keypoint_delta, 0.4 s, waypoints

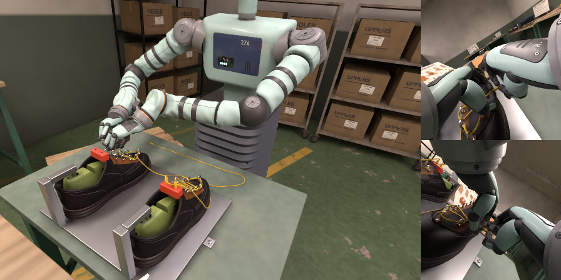R -287 397 603, 0 76 -65, -23 -63 -74, 0, tips 15 32 90, 16 43 91, 6 38 53. L -270 403 597, -42 90 -11, 45 32 83, 0, tips 15 -32 89, 16 -44 91, 6 -36 57. Base. Camera 491, 3 50 86, 100 -6 0

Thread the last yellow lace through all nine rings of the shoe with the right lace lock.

R499500500t500499500i500502500m500500500 L498500501503502503499499495t501489494i502511493m500500497 B500500500
